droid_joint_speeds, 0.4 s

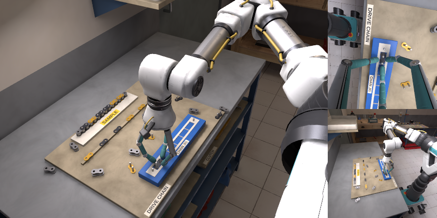R joints 113 49 -104 142 95 -78 112, 413 -111 51, 0 5 -100, 93 -37 -2, 21, tips 0 -17 199, 15 8 200, -14 8 200. Torso joints 278. Base. Camera 104 314 694, 43 -63 -65, -84 -54 -3

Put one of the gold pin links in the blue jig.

[0.04, 0.01, 0.03, 0.00, 0.06, -0.02, -0.01, 0.86, 0.000, 0.000, 0.000, 0.000, 0.000, 0.000, 0.000, 0.000, 0.000, 0.000, 0.000, 0.000, 0.000]
